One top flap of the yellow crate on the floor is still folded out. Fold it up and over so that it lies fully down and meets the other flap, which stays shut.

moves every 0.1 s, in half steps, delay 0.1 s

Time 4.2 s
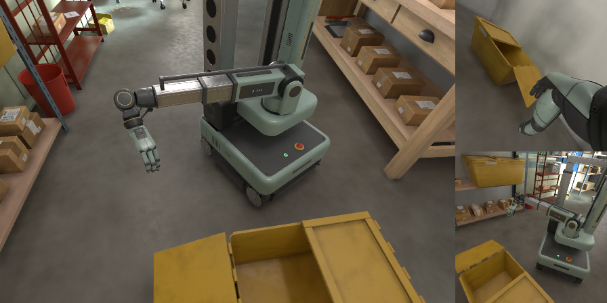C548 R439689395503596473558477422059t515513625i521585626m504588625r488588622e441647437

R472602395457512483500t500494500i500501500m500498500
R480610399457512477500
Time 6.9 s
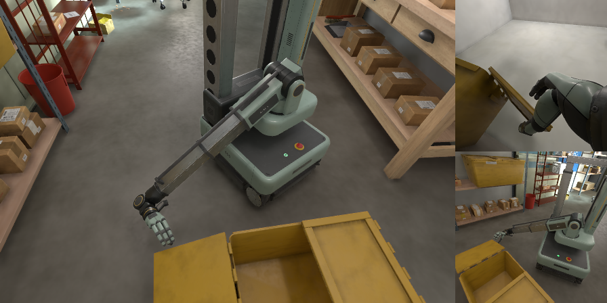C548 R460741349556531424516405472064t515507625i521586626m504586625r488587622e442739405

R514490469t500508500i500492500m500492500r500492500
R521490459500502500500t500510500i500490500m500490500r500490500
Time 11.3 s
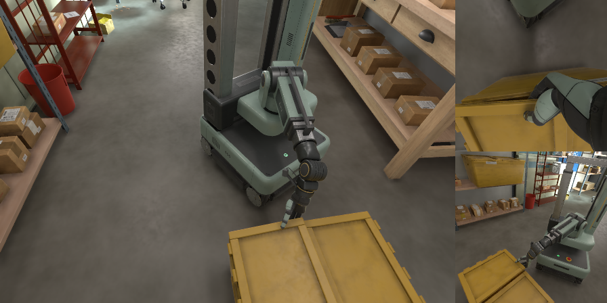C548 R564717355453543423528590533013t515532624i520559625m504560625r488559622e580665407

hold
R499498506500502497500t500503499i500498499r500498499
R499498511500506497500t500501500i500501500m500501500r500501500
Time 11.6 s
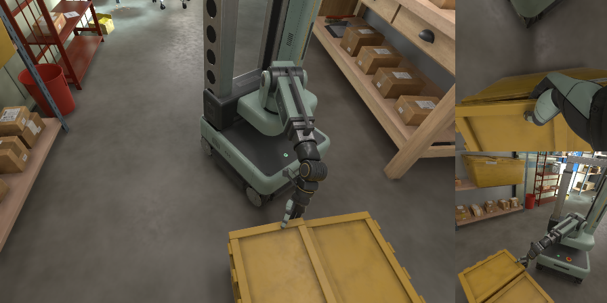C548 R564717355453543423528590534013t515531624i520559625m504560625r488559622e580665407

R497496520503510498500t500499500
R496494528503514498500m500501500
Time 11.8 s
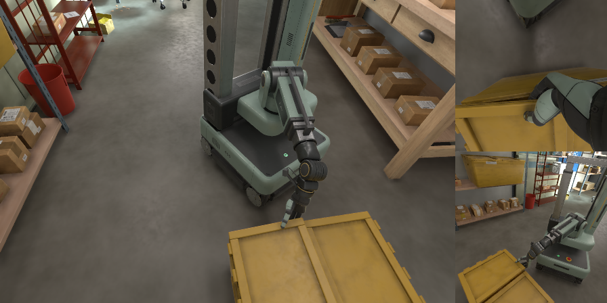C548 R564717356452544424529590533015t515531624i520561625m504561625r488561623e580665408

R496494534503518498500t500499500i500501500m500501500r500500499
R497496535503518498500t500498500m500501500r500501499
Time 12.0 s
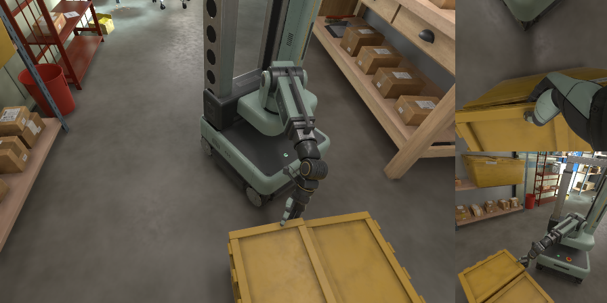C548 R563716358450544426531589533016t515531624i520561625m504562625r488562623e580665408

R497496535503520498500t500495500i500505500m500505500r500504499
R495496536503520500500t500491500i500510500m500511499r501509499
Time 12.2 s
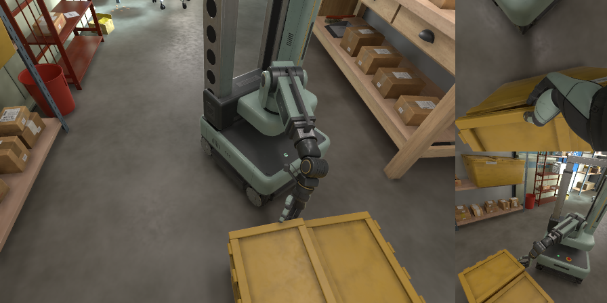C548 R563716361446545429533589532018t515530624i520562625m504563626r487564623e581664410

R496496534503520500500t500488501i500512500m500515499r501515498
R496494534503520500500t500487501i500513500m500513500r501512498
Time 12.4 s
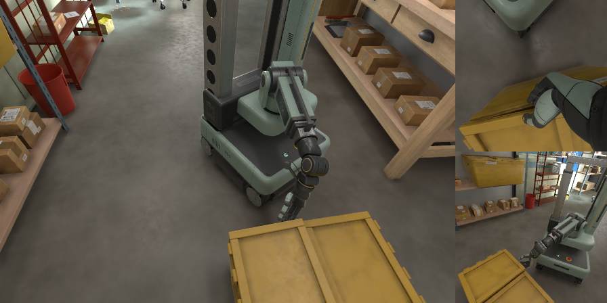C548 R562716365441546433535589530034t515522624i521570625m504573625r488574622e581664412

R496482531502520499500t500487500i500512500m500510500r500515498
R495468529503522500500t500488500i500512500m500509500r500510500
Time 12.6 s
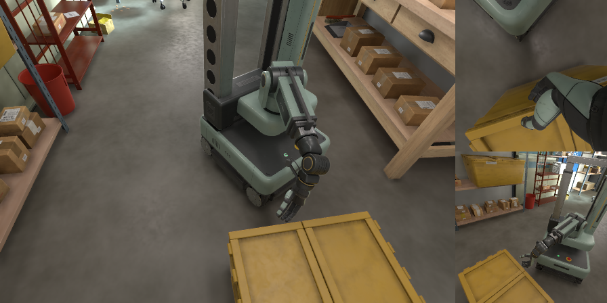C548 R562715368438546437537588529050t515514625i521578625m504580625r488582621e582663413

R497448525503522500500t500488500i500511500m500510500r499509501
R497432520503524500500t500493500
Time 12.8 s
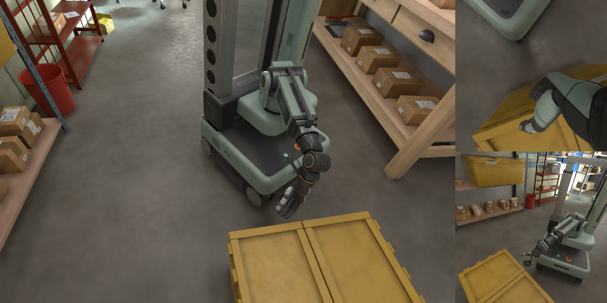C548 R561712370434547441539588527064t515507625i521585625m504586625r488588621e582660414

R499418516503522500500t500497500
R499414511503520500500
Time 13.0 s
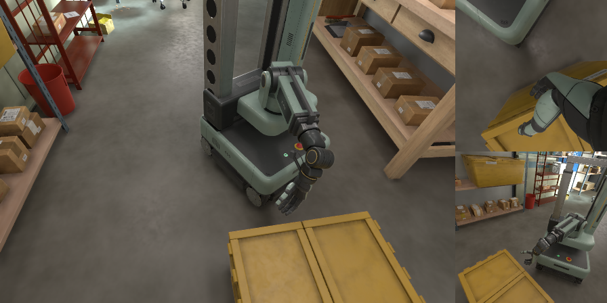C548 R561706372430547446540588525070t515504625i521589625m504589625r487590622e583656414

R498420507503516500500
R498432504501512502500
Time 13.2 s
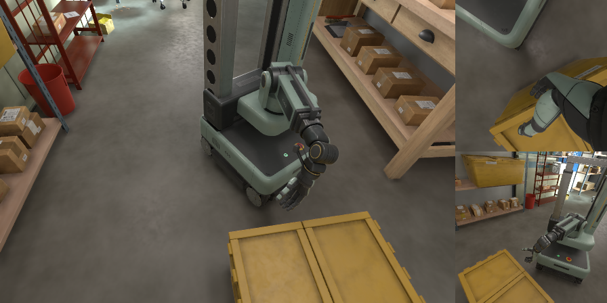C548 R561699373428548450542588524071t515504625i521589625m504589625r487590622e583650413

R498448501501508502500
R500464500
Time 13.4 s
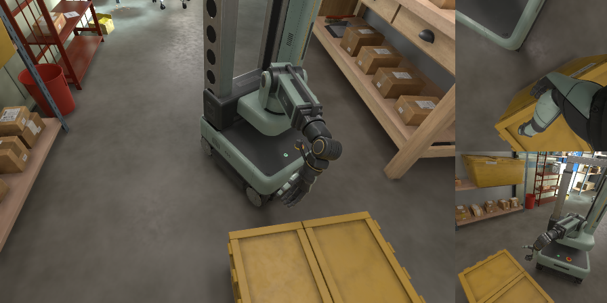C548 R561695373427548452542588523071t515504625i521589625m504589625r487590622e584648413

hold
hold
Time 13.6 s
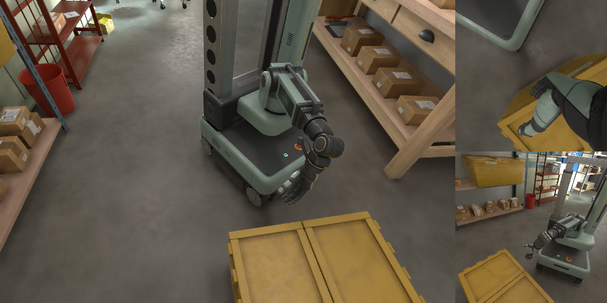C548 R561692373426548453542588523071t515504625i521589625m504589625r487590622e584645412

hold
hold
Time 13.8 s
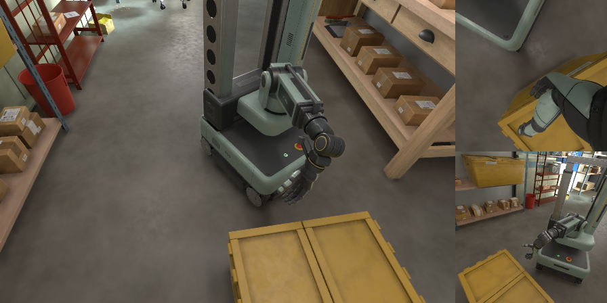C548 R561692373426548453542588523071t515504625i521589625m504589625r487590622e584645412

hold
hold
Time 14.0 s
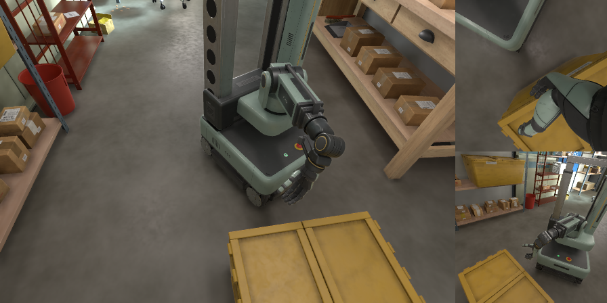C548 R561692373426548453542588523071t515504625i521589625m504589625r487590622e584645412

hold
hold
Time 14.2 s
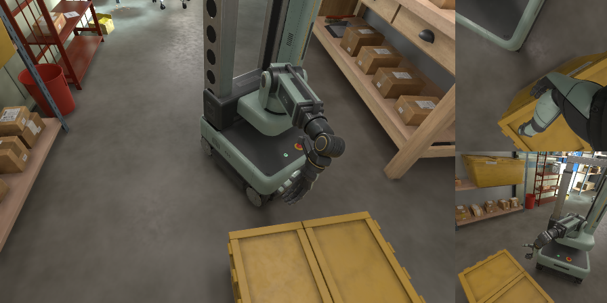C548 R561692373426548453542588523071t515504625i521589625m504589625r487590622e584645412

hold
hold
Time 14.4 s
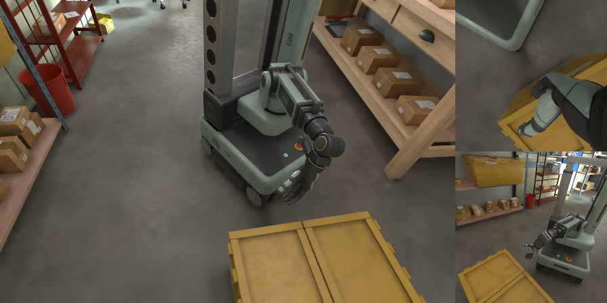C548 R561692373426548453542588523071t515504625i521589625m504589625r487590622e584645412

done
